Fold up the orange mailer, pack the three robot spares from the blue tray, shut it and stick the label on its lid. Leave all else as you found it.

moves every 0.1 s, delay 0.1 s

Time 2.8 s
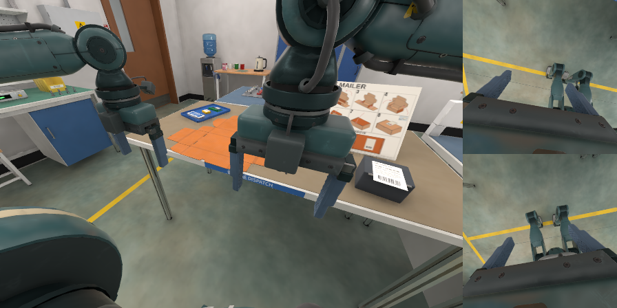C534 R518546293501600500591499459110e588503270 L448555330500600500591500459110e387508288 E524534

hold
R500497500 L500497500
R500490500e500491500 L500490500e500491500
R500482500e500482500 L500482500e500482500
R500476500e500476500 L500476500e500476500
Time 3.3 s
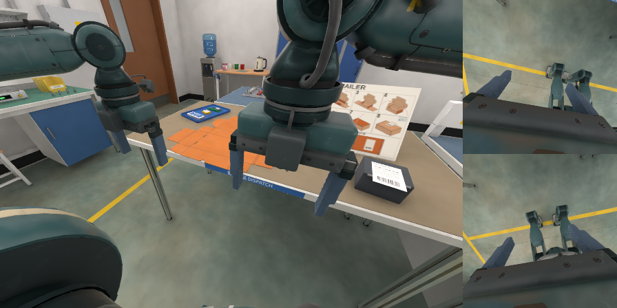C534 R518545293501600500591499459110e588504270 L448554330500600500591500459110e387508288 E524534

R500474500e499476499 L500474500e501475499
R500476500e499478500 L500476500e501477499
R500480500e500480500 L500480500e500480500
R500487500e501482501 L500487500e498484501
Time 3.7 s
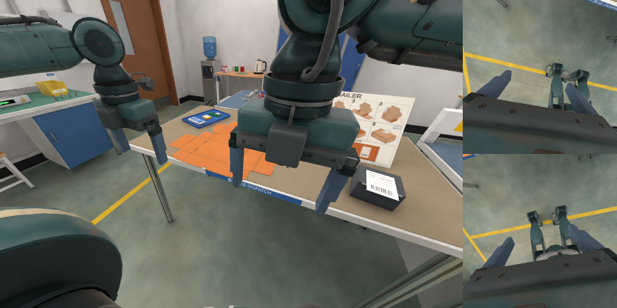C534 R518544293501600500591499459110e588504270 L448553330500600500591500459110e387507287 E524534

R500494500
hold
L500500500
hold
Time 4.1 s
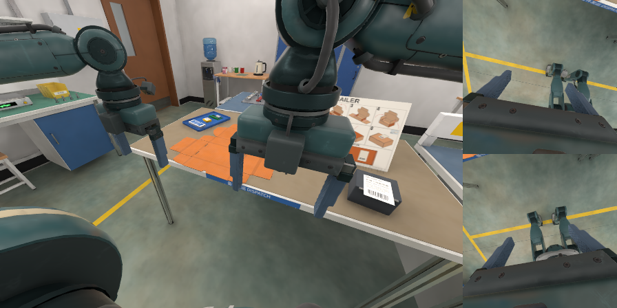C534 R518546293501600500591499459110e588503270 L448555330500600499591500459110e387507288 E524534

hold
R500500500
B502502500
B504506500
B507510500
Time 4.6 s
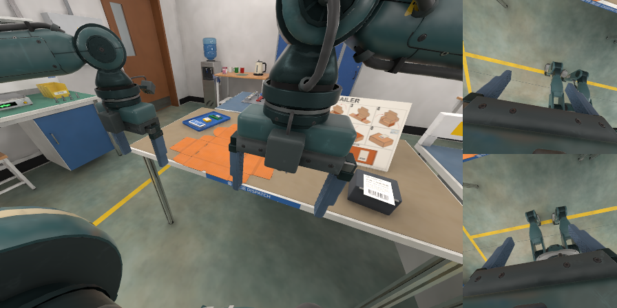C534 R518546293501600500591499459110e588503271 L448554330500600500591500459110e387507288 E524534

B510513500
B513517500
B516520500
B518524500
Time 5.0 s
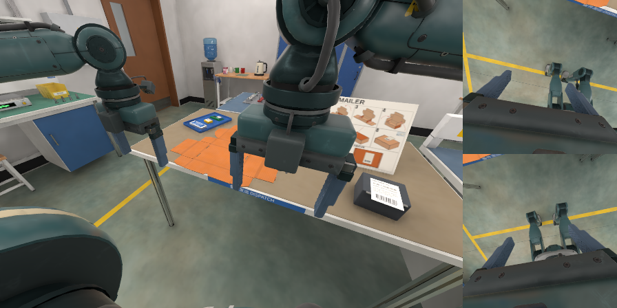C534 R518546293501600500591499459110e588503271 L448554330500600500591500459110e387507288 E524534

B520526500
B522529499
B525531499
B526534500
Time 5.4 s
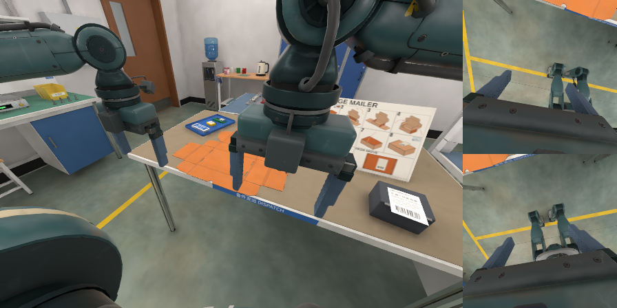C534 R518546293501600500591499459110e588503271 L448554330500600500591500459110e387507288 E524534

B527536500
B528538500
B530538500
B531539500
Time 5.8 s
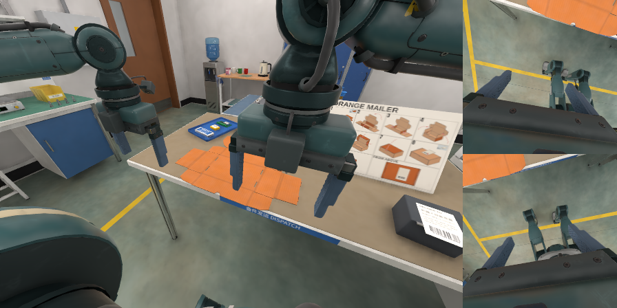C534 R518546293501600500591499459110e588503271 L448554330500600500591500459110e387507288 E524534

B531540499
B531541499
B531541500
B531540500
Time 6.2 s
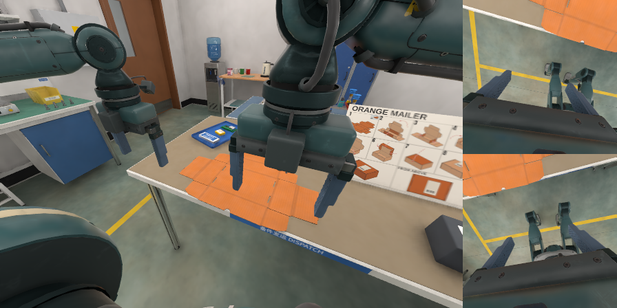C534 R518546293501600500591499459110e588503270 L448554330500600500591500459110e387507288 E524534

B530539500
B529538499
B528536500
B527535500
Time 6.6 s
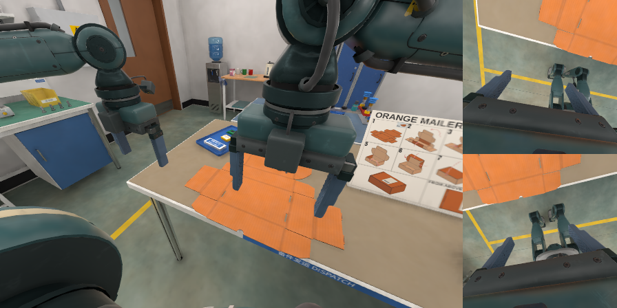C534 R518546293501600500591499459110e588503270 L448554330500600500591500459110e387507288 E524534

B525533500
B523531499
B521528500
B519525500
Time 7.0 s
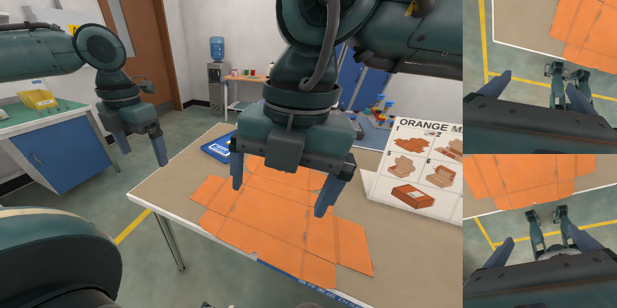C534 R518546293501600500591499459110e588503270 L448554330500600500591500459110e387507288 E524534

B517521500
B514518500
B512515500
B509512500
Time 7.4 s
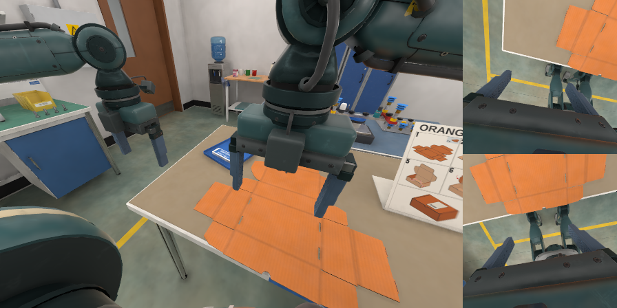C534 R518546293501600500591499459110e588503270 L448554330500600500591500459110e387507288 E524534

B506508500
B503504500
hold
hold
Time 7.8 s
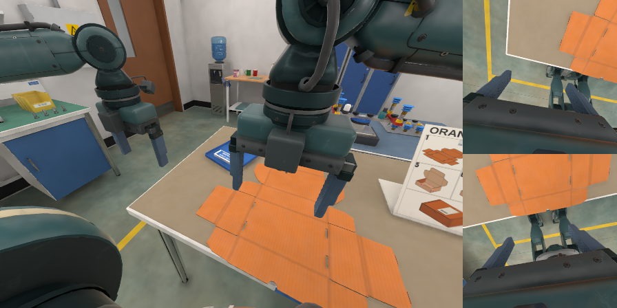C534 R518546293501600500591499459110e588503270 L448554330500600500591500459110e387507288 E524534

hold
hold
E498502
E481514
E453534
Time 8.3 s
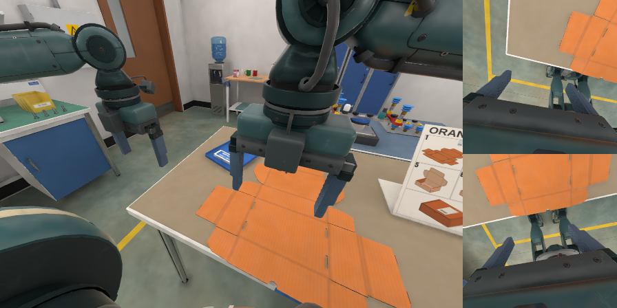C534 R518546293501600500591499459110e588503271 L448554330500600500591500459110e387507288 E524535

E425554
E413564
E423557
hold
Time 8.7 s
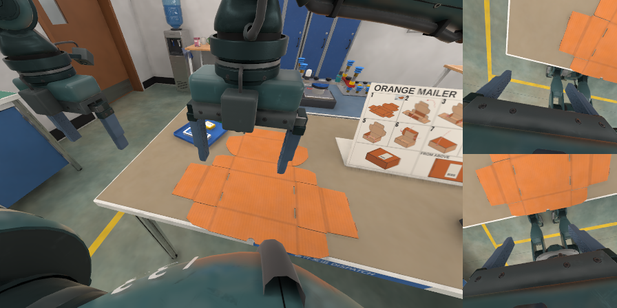C544 R502543297501600501598499482110e575500293 L425551317500600500598500483110e376504260 E510545

hold
hold
hold
hold
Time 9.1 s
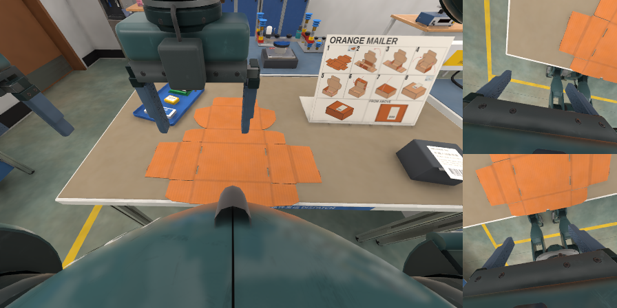C552 R491540298501600501600499499110e564497306 L412549305500600500600500499110e373502241 E500552

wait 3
R499500499499501501500
R497501497497502502500
R495502494495504503500e502500500
R493503491493507505500e504499499
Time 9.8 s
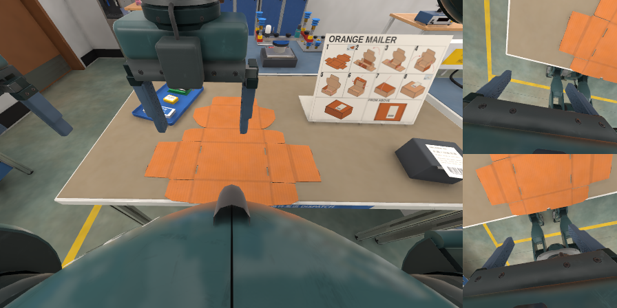C552 R490540298499600499600501498110e564498307 L412549304500600500600500500110e373502241 E500552

R491502488490510507500e506501500
R488501485487512508500e507503501
R485500483484515509500e507502500
R482498482482518509500e509503500
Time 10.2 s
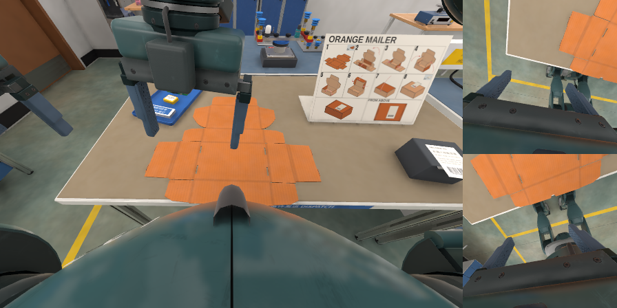C552 R486542293489598486598509484110e566498307 L412549304500600500600500500110e373502241 E500552

R480493482479521510500e510504500
R477489483475524510500e511505501
R475484485472527510500e513504500
R473480490469530510500e514505500
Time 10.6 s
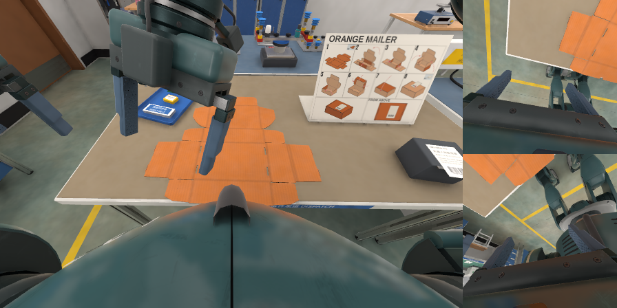C552 R478539286468588464587512452110e570499307 L412548304500600500600500500110e373502241 E500552

R472475497466533509500e516505499
R472471506462535508500e515506499
R473467517459537507500e516507499
R475467529456538507500e516508499
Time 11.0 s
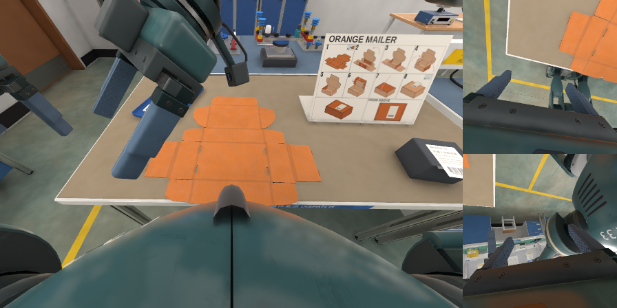C552 R466529284437560451555489417110e576501306 L412549304500600500600500500110e373502241 E500552

R480469542454540506500e517507498
R486473555451541506500e517508498
R494480566449541506500e517509498
R503490576448542506500e517508497
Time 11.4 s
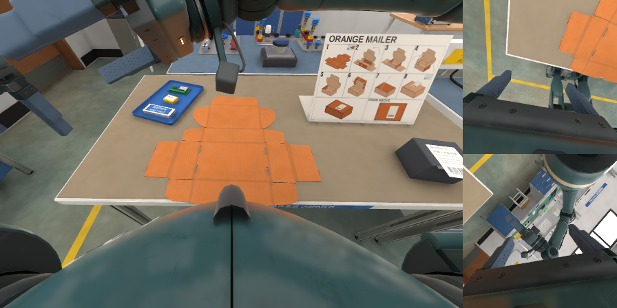C552 R458516300408524469509436424110e582504305 L412549304500600500600500500110e373502241 E500552

R514501583448543506500e517507496
R526513585448543507500e517507495
R538525584448544509500e517508495
R551539584446547509500e517509495
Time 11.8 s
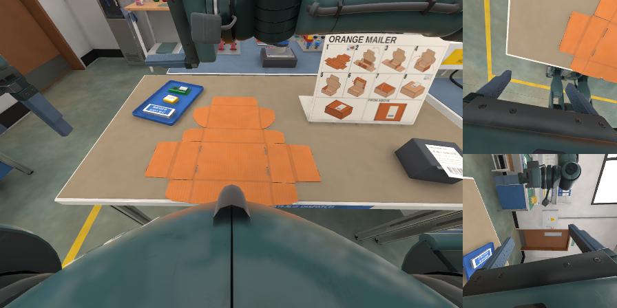C552 R463516333402508517490401490110e589507304 L412549304500600500600500500110e373502241 E500552

R562546578448548510500e516509495
R570551567451547511500e514508495
R576555555454547511500e513508495
R577557540457546511500e512507495
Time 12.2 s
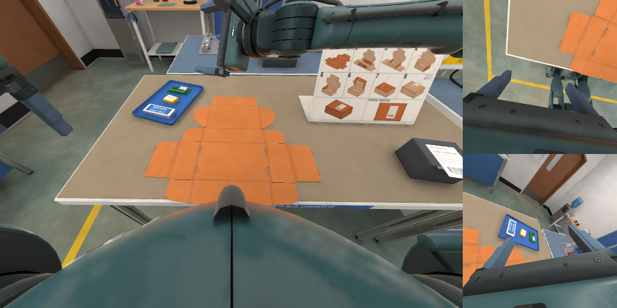C552 R488534365429528565523422559110e596511302 L412549304500600500600500500110e373502241 E500552

R574555524460544510500e510508496
R569552509462541508500
R563549496465538506500
R556544487468534505500
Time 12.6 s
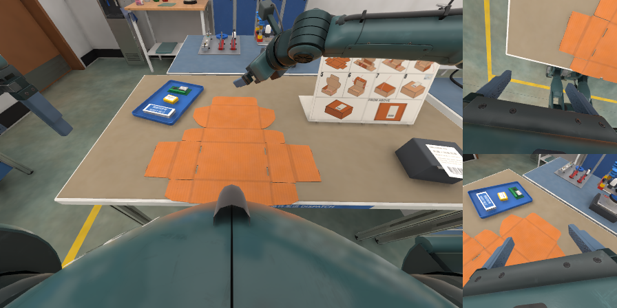C552 R519557376468562571573468560110e601514300 L412549304500600500600500500110e373502241 E500552

R548538481470531504500
R541532477473528503500
R533526475476524502500
R527521475479521501500
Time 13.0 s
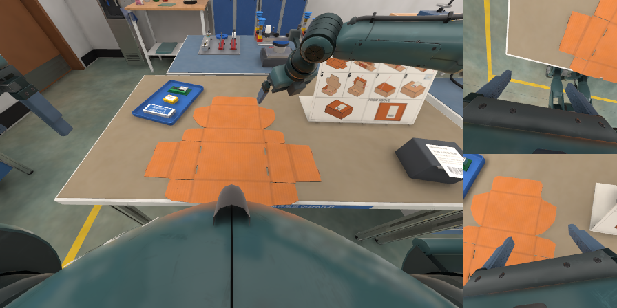C552 R540573368491588547596494528110e604518298 L412548304500600500600500500110e373502241 E500552

R521515477483517500500e503501498
R516511480486513500500e502499498
R512507485489510500500
R508505490493507500500
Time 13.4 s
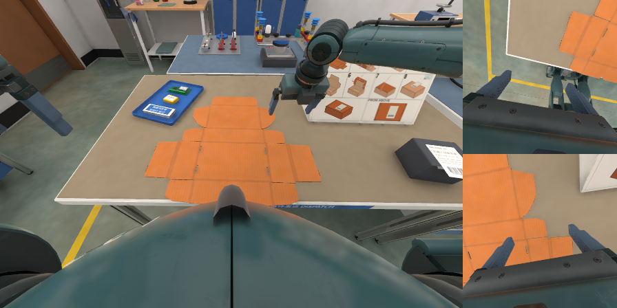C552 R549581359499597524600500503110e606519297 L412549304500600500600500500110e373502241 E500552

R504503494496503500500
hold
R500500500
hold
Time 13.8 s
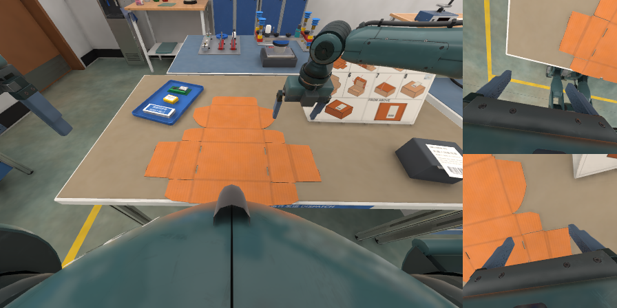C552 R552582356501599517600500497110e607519297 L412548304500600500600500500110e373501241 E500552

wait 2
L499501501500499499500
L498502502501498498500
L496504503501496497500
L495505504502495495500e495512496
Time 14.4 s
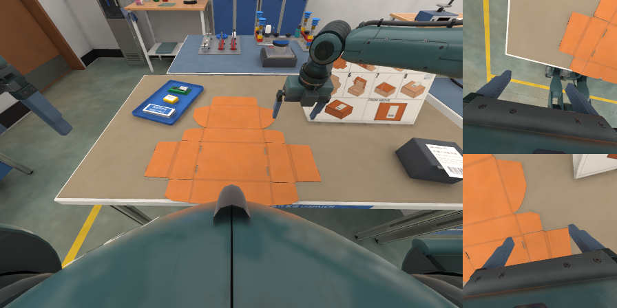C552 R551582356501598517600500497110e607519297 L411549305501600500600499501110e372503241 E500552

L494508506502493493500e493516495
L493510508502492491500e492521496
L493514511502491490500
L495517513502490489500
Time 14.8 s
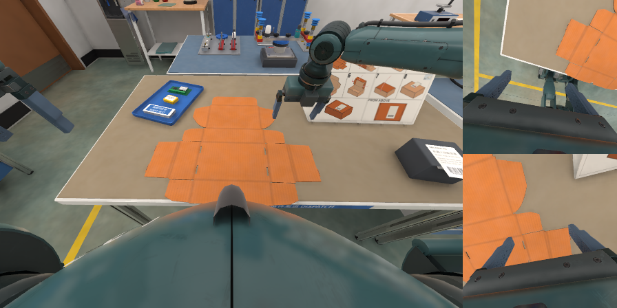C552 R551582356501598517600500497110e607519297 L409552307511599503599489510110e370510239 E500552

L498520515502490488500
L502522517502491487500e494538508
L508524520501492486500e494541512
L514526524500493486500e498541519
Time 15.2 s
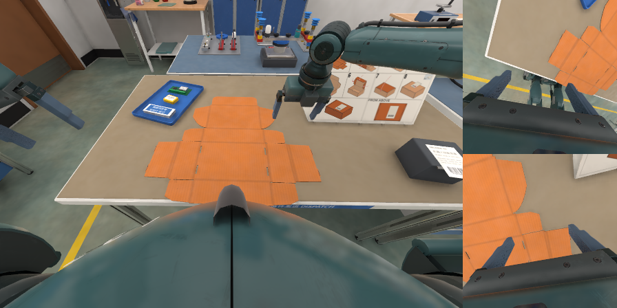C552 R551582356501598517600500497110e607519297 L408561313527596508593472523110e366524240 E500552

L521528527499494487500e501540525
L529529528498496488500e505539530
L537526530498498489500e510535538
R500500500 L544524531497500491500e513530541
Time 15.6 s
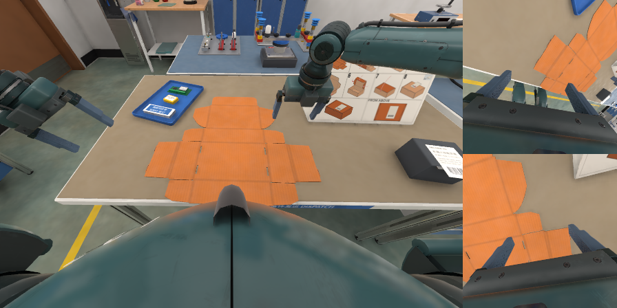C552 R552582356501598517600500497110e607519297 L417573324544589510584455532110e367541250 E500552

L551522531497502494500e518524547
L557519529498504497500e521517548
L561515526499506499500e525509550
L563512523500506502500e529501551
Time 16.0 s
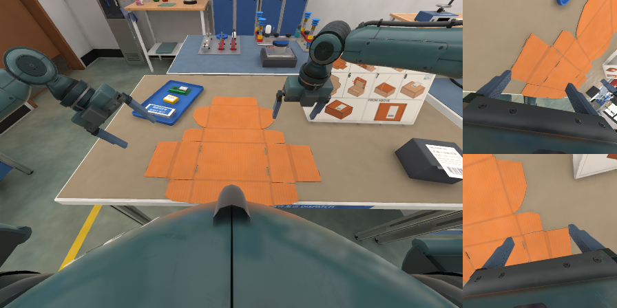C552 R551582356501598517600500497110e607519297 L438582336552585504580449531110e374552269 E500552

L562510520501507505500e532494550
L558509517502507508500e534487547
L554507514504507510500e536483543
L548506512505507512500e537477539
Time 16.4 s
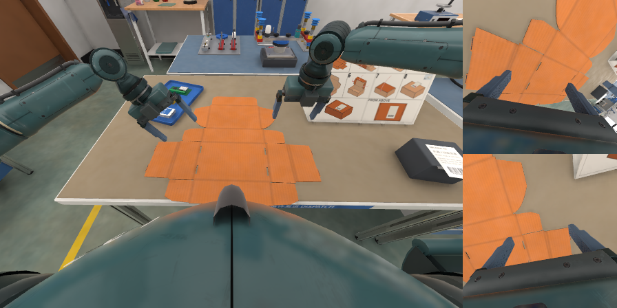C552 R551582356501598517600500497110e607519297 L463587345547588500586455523110e388550291 E500552

L542505512507506513500e536473533
L534504512508506513500e534470527
L528502512509505513500e533470522
Re500501500 L521501512509504514500e532470518
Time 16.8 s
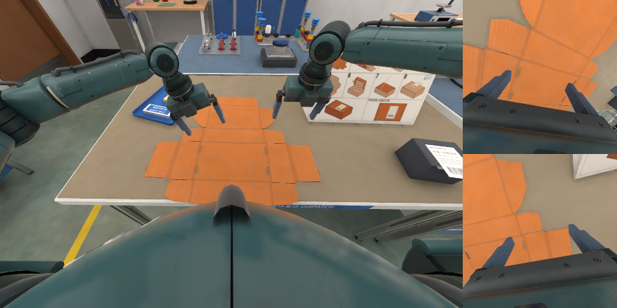C552 R551582356501598517600500497110e607519297 L481589350530595504595470510110e403539305 E500552

L517500512510503513500e531471514
L512499512510502512500e526473509
L508497512509502510500e522477506
L505496511508502509500e519481504
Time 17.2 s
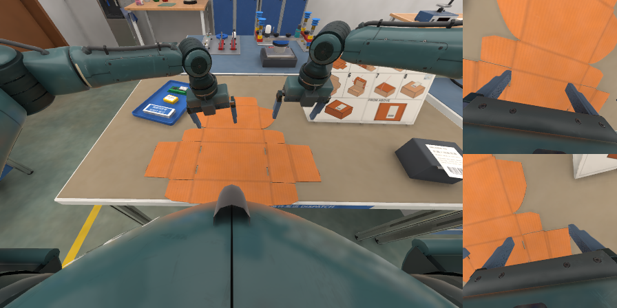C552 R551582356501598517600500497110e607519297 L489589356512598517599488502110e416527311 E500552

L503497509506501507500e517484503
L502497507505501505500e511487501
L501498505503500503500
hold
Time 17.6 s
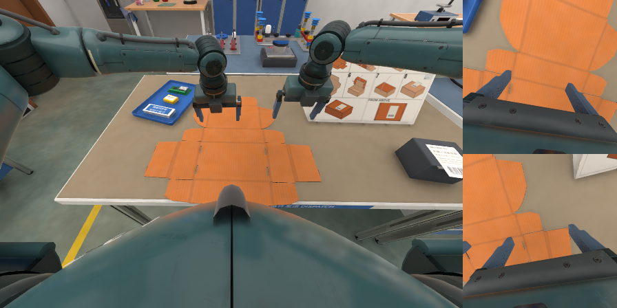C552 R551582356501598517600500497110e607519297 L490587360502596526600498500110e423520312 E500552

hold
hold
R505511519500501500460 L505509514500501500500
R509521539500501500460 L509520530
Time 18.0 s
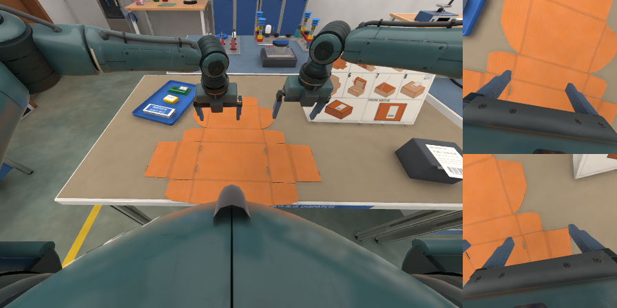C552 R551582356501598517600500497110e607519297 L490587360500596527600500500110e424520313 E500552

R511528549500500500460 L512527538500502500500
R511527549500500501460 L511525538
R510528547501500501460e471518520 L511524537501502500500
R508531546501500500460 L511524535e535522503
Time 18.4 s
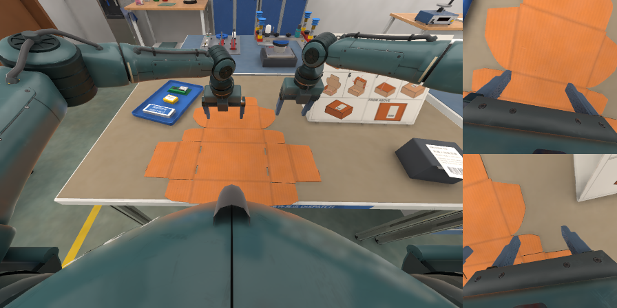C552 R556592373501599517600500496079e599526304 L494596374501596527600500498110e434528316 E500552

R505533539501500500464 L507523522e526515502
R502533529 L503519509
R501528517 L500518502
R500520508 L500516500
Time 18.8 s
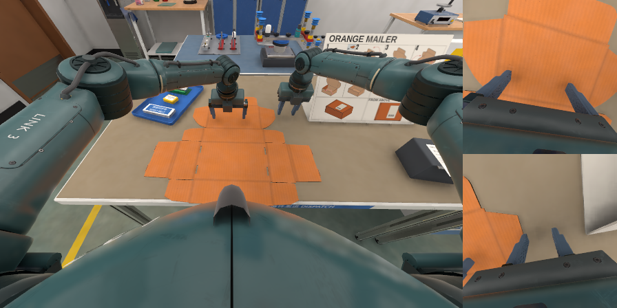C552 R559605389500599517600500496043e585535311 L497605383501596527600500496110e445535316 E500552

R500511503 L500510500
hold
hold
R494506500
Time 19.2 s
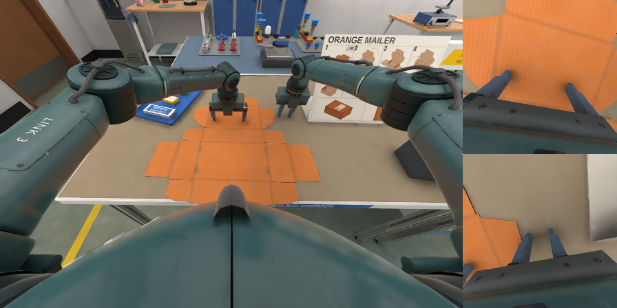C551 R559608391501598517600500496034e582538313 L497608384500596529600501496110e446537317 E500552

R490502499 L500507500
R487501498
R487501499
R492498500 L500506500
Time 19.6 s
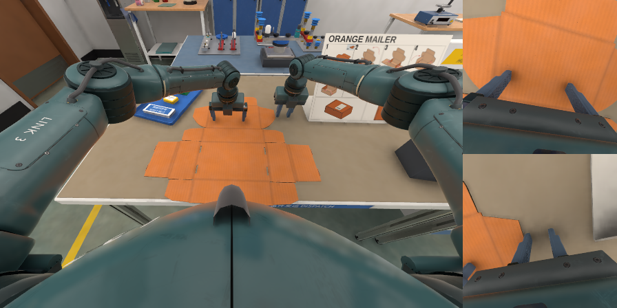C552 R556608390501598517600499496034e582537313 L497607384500596528600502496110e445537317 E500552

R495495501
R494492501
R493489500
R492486500
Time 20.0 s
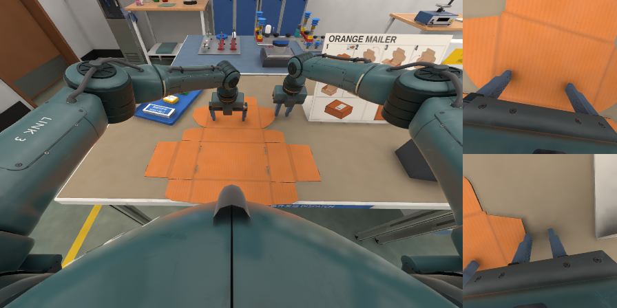C552 R555606390501598518600499496033e581537313 L497607384500596528600502496110e445537317 E500552

R490484500
R486484500
R484483500
R486479500500499503500
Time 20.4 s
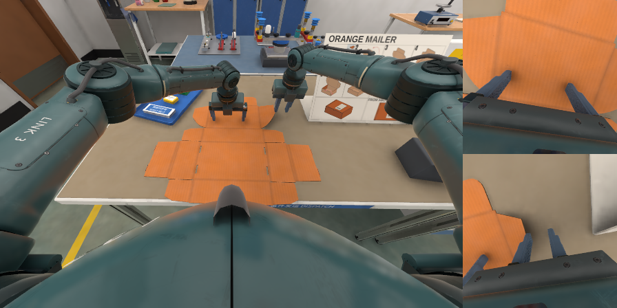C552 R553600390501598518600499495033e581534313 L497608384499596528600502496110e445537317 E500552

R491478500500499506500 L501504498
R498487500500500510500e511494497 L501493487503500499500
R503499501500500514500 L499482473507500499500
R500511500500500517500 L497481460510500498500
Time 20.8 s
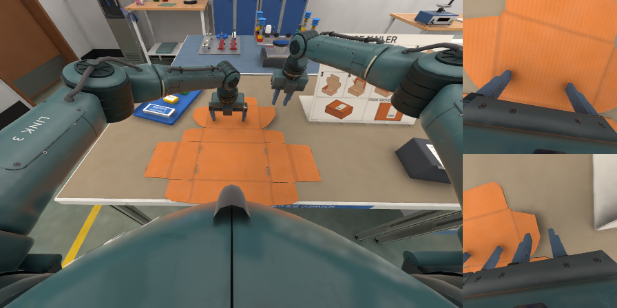C552 R550593390494598518600507496034e583531312 L497607381499596529600502496110e443535316 E500552

R496519501501500519500 L495491451509500499500
R495521502501500520500 L495499447509500499500
R496517501501500520500 L496500446509500500500e481487495
R498510501501500513500 L495500446509500500500e488490496
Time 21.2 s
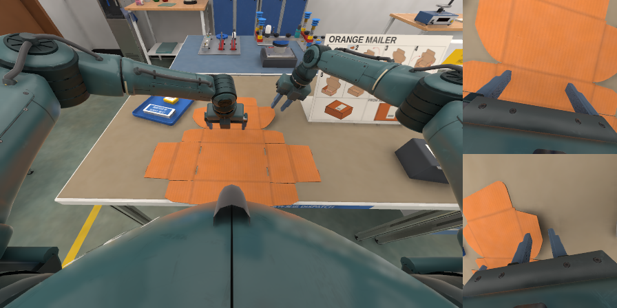C552 R549600391469593519594533496034e589539309 L496602363501590543600500496110e429527315 E500552

L495500446508500500500e492493497
R499500500 L495501447508500500500e498497499
L495501447509500500500
L496501447509500500500
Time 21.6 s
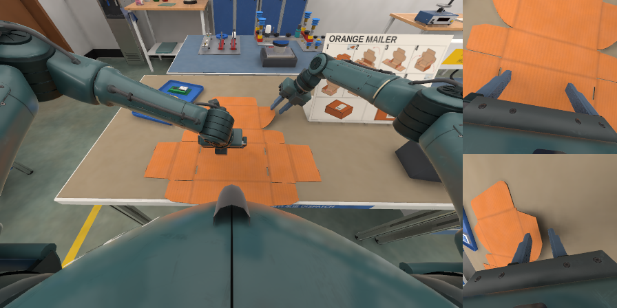C552 R548602391458589519590543497034e590543308 L494602340502584554600500496110e425523313 E500552

L496503449509499500500e518510506
L497513462506499500500e521514506
L499521477
L499518489
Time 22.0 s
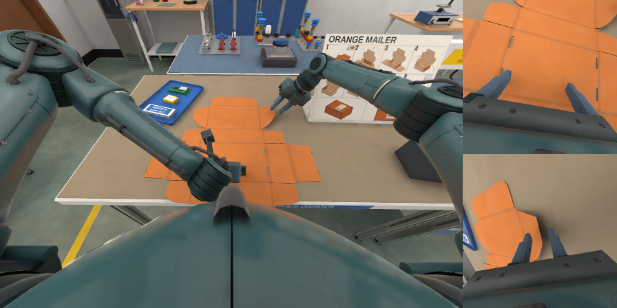C552 R548602391458589519590543497034e590543308 L493604321503577564600500496110e431528315 E500552

L499509496500500500500
hold
hold
hold
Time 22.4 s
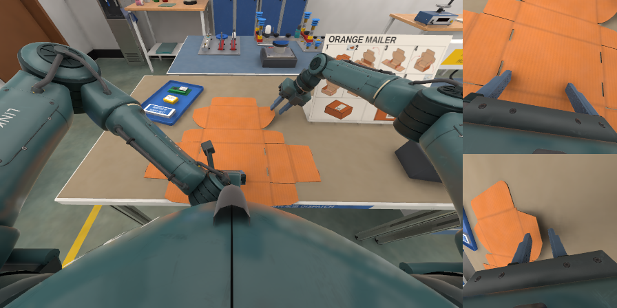C552 R548602391458589519590543497034e590543308 L493607319502574567600501496110e434531316 E500552

hold
R495503499500500508500 L499508497
R490505497500499516482 L499507497
R487501499500499520500
